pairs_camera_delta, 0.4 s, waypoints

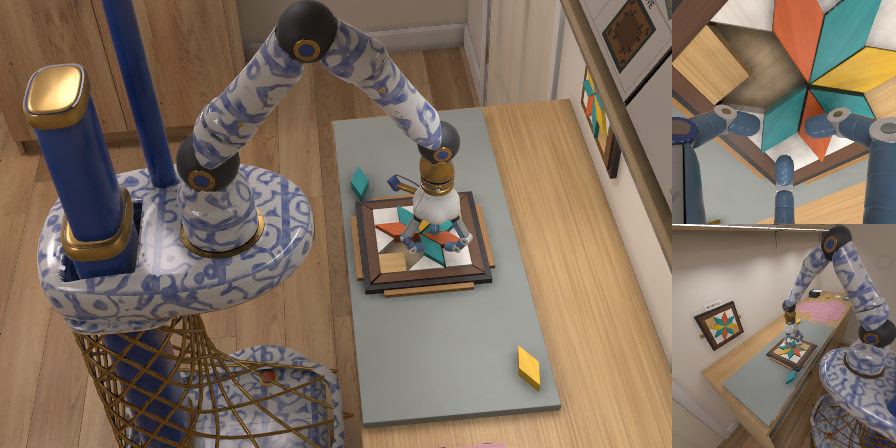R 189 38 1876, 4 72 70, 89 -34 30, 43, tips 0 -32 133, 25 14 132, -24 15 132. Base. Camera 2230, -7 -70 -71

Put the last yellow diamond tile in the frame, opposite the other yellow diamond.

position x=+64 y=+76 z=-100 rotation rx=+0.8 ry=+3.8 rz=+2.8 grip=+3 thumb thumb_x=+0 thumb_y=+0 thumb_z=+0 index index_x=+2 index_y=+1 index_z=+0 middle middle_x=-3 middle_y=+1 middle_z=+0 | base forward=+0 left=+0 turn_left=+0.0
